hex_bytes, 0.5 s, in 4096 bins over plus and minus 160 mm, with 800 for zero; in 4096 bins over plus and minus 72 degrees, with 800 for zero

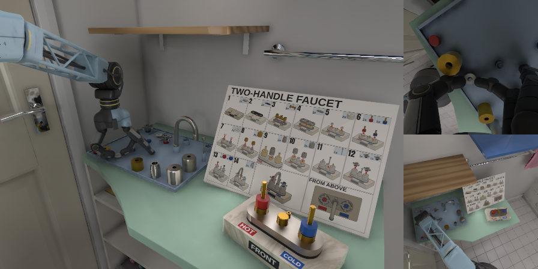R -298 410 763, 0 100 0, 90 0 44, 16, tips 0 -22 157, 30 109 169, 0 17 160, -30 112 168. Camera 1250, 0 40 92, 100 1 0

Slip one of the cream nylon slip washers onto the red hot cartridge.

5E78D9600800800800FE880080D8028007C68258007EF800800794835
